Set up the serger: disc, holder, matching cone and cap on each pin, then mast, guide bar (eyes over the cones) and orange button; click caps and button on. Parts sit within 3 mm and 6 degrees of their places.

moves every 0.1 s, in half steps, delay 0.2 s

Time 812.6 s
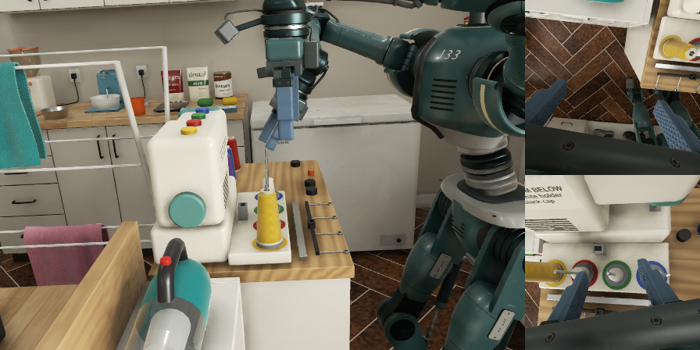C519 R496570510449585488477500597063e534506590 L507537417500600500514500599110e577495395

R477504610501496496500
R474508611501496496500
R472512611501496496500e555528568
R470516610501498496500e553528559
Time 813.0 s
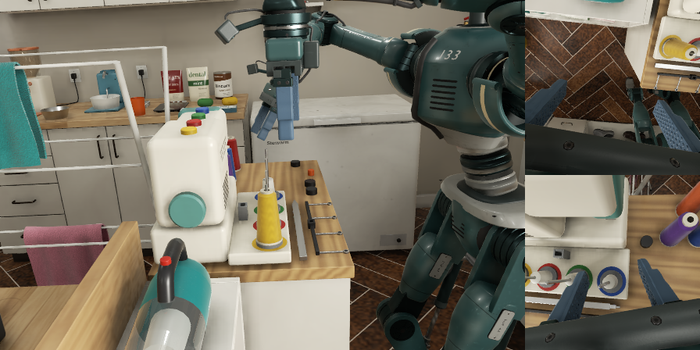C519 R491571534451586487474500597063e544511611 L507537417500600500514500599110e577495395

R468516608503498497500e547526546
R468522606503496497500
R467522604503496497500
R465526606503496497500
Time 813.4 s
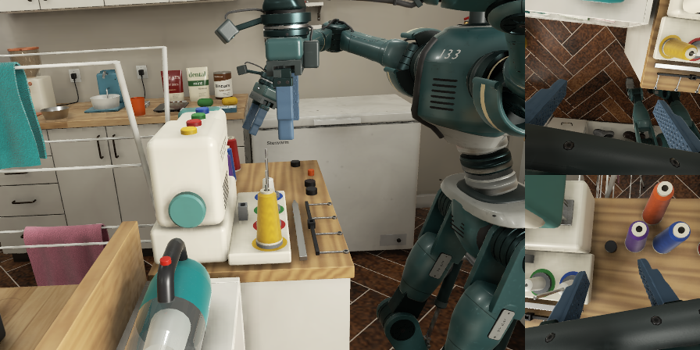C519 R485574557454588486472500596063e556517624 L507537417500600500514500599110e577495395

R465526606503496497500
R465526606501496496500
R467524604501496496500
R466524602503496497500e503506503
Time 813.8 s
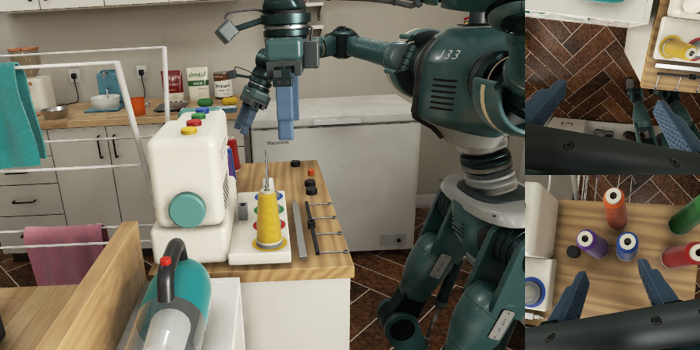C519 R477579580457589486469500595063e562523630 L507537417500600500514500599110e577495395

R468522593e498500499
R476516571501498498500e493504497
R485510547501498498500
R492506522
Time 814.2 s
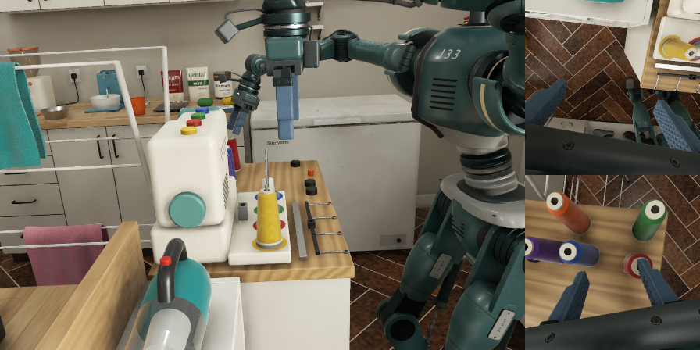C519 R470584601460590486467500594063e563525630 L507537417500600500514500599110e577495395

hold
R500500500
hold
R500502500
R500516500
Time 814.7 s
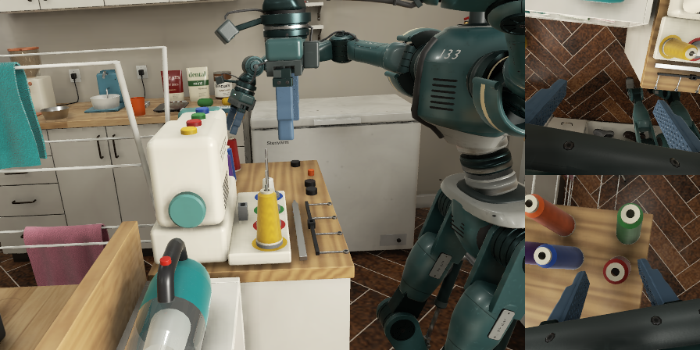C519 R468586607461591486466500594063e562526630 L507537417500600500514500599110e577495395

R499532502
R499544502
R499550502
R500546500
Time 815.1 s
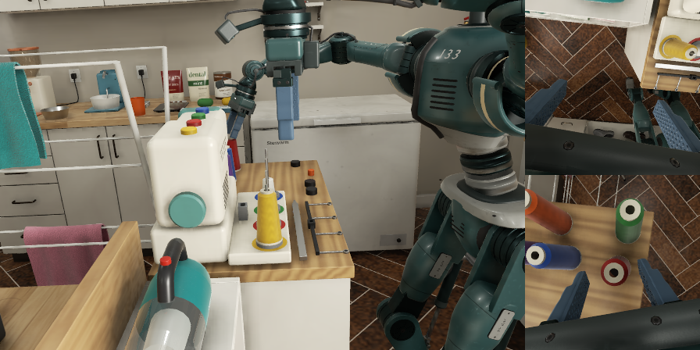C519 R467590608461591486466500594063e562527630 L507537417500600500514500599110e577495395

R500538500500500500473
R500522500
R500510500
hold
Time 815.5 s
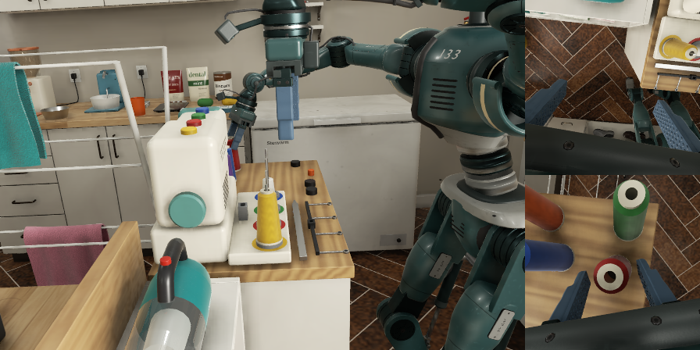C519 R467599608461591486466500594055e561529629 L507537417500600500514500599110e577495395

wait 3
R500500500500500500495
hold
hold
R501484498
R506466492
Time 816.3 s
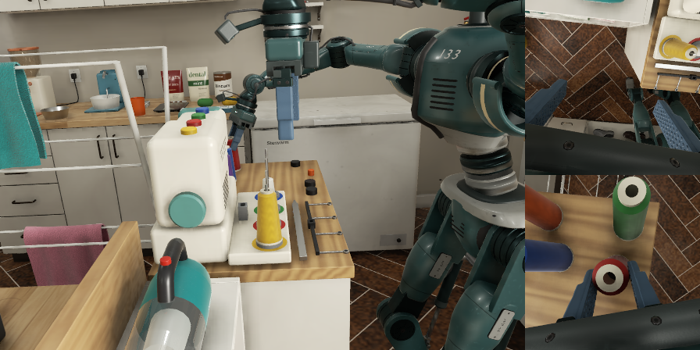C519 R467600608461591486466500594039e560530629 L507537417500600500514500599110e577495395

R519446474
R532434454500502500505
R543432437500504500500
R551436428500504500500e527482511
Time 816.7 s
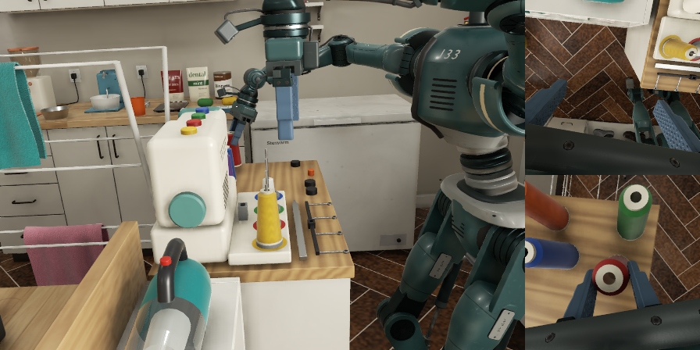C519 R469593605461591486466500594038e563528630 L506537417500600500514500599110e577495395

R553440425500504500500e518484507
R553440425e515482504
R553438425498502499500e507484501
R553438425498504499500
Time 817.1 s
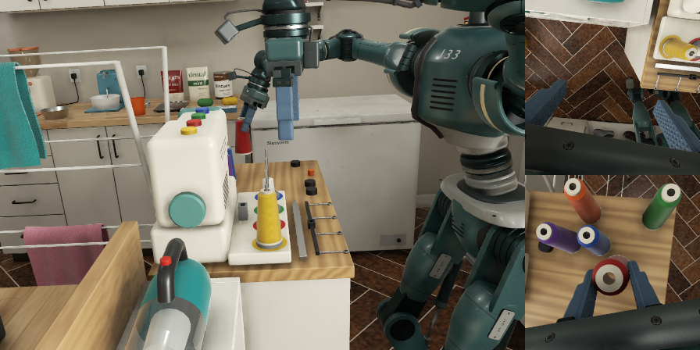C519 R480579591460591487469499595038e568525633 L507537417500600500514500599110e577495395

R553440422
R548444418498504499500
R542448410
R536454405500504500500e459448464
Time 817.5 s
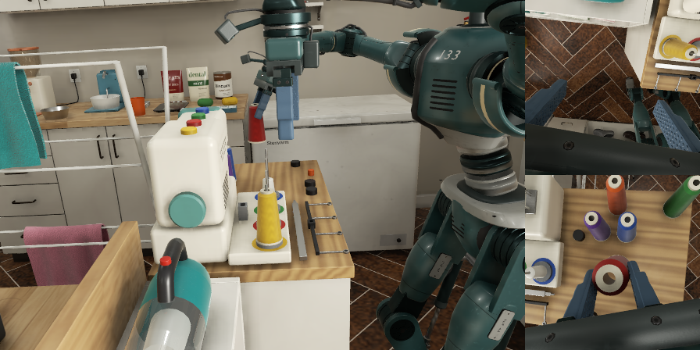C519 R491567575459591488471500596038e569521633 L507537417500600500514500599110e577495395

R527464401500504500500
R518472396500504500500
R507484390498504499500
R500492389498504499500
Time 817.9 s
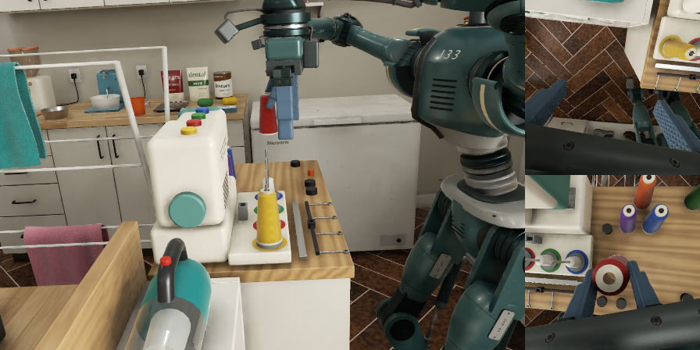C519 R499557556459591489474499597038e561512626 L507537417500600500514500599110e577495395

R494496390500504500500e438458411
R492498390e443462405
R490498389499502502500e450470400
R492500390499504502500e454478398
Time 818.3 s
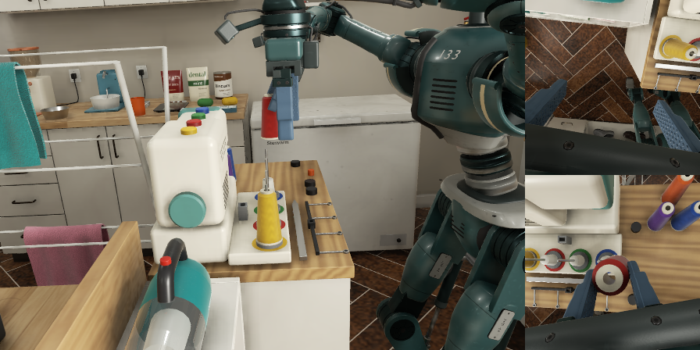C519 R500555532459591491477500597038e547502609 L507537417500600499514501599110e577495395

R492500390500504500500e461484393
R492500390500504500500e469488392
R492500393e477494396
R493498401499504502500e484498402
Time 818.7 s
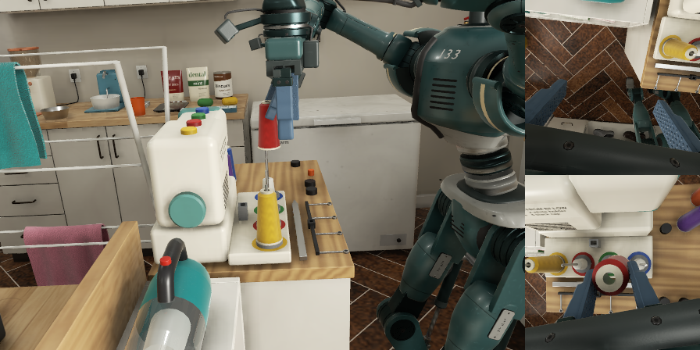C519 R498554509459591492480499598038e537497586 L507537417500600500514501599110e577495395

R493498422e491502423
R496500445e496504445
R495498468
R498498483
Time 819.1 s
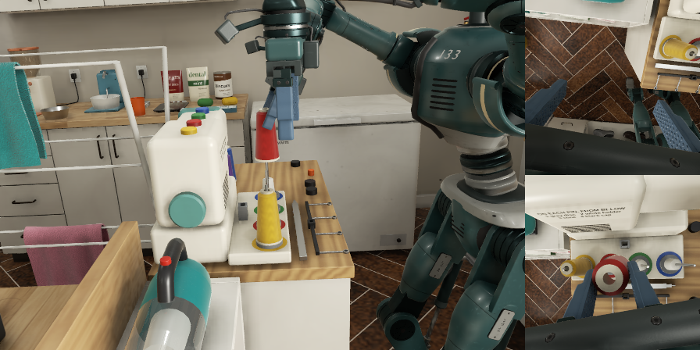C519 R497555488459591493482499598038e533496565 L507537417500600500514500599110e577495395

hold
hold
hold
hold
